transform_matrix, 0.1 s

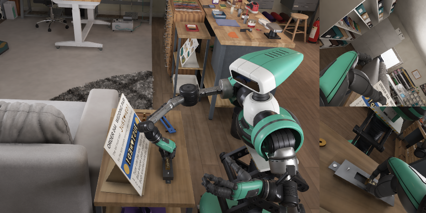R 492 26 38, -3 2 -100, -100 7 3, 2, tips 16 35 124, 16 61 126, 6 44 68, -10 41 60, -21 40 55. L 401 446 377, 65 -75 11, -76 -65 1, 96, tips 15 12 123, 21 -106 124, 4 -106 125, -13 -107 122, -28 -104 102. Base. Camera 678 1100 1029, -10 -84 -54, -99 9 6
right matrix: -0.071 -0.997 -0.031 0.492 -0.997 0.070 0.021 0.026 -0.019 0.033 -0.999 0.038; gripper: 0.002; thumb: 0.016 0.035 0.124; index: 0.016 0.061 0.126; middle: 0.006 0.044 0.068; ring: -0.010 0.041 0.060; little: -0.021 0.040 0.055
left matrix: -0.063 -0.758 0.649 0.401 0.092 -0.652 -0.752 0.446 0.994 0.012 0.111 0.377; gripper: 0.096; thumb: 0.015 0.012 0.123; index: 0.021 -0.106 0.124; middle: 0.004 -0.106 0.125; ring: -0.013 -0.107 0.122; little: -0.028 -0.104 0.102
base: 0.000 0.000 0.000

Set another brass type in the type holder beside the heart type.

right matrix: -0.071 -0.997 -0.030 0.491 -0.997 0.070 0.022 0.027 -0.019 0.032 -0.999 0.038; gripper: 0.003; thumb: 0.016 0.034 0.124; index: 0.016 0.062 0.126; middle: 0.006 0.044 0.069; ring: -0.010 0.041 0.061
left matrix: -0.063 -0.758 0.649 0.401 0.092 -0.652 -0.752 0.446 0.994 0.013 0.111 0.377
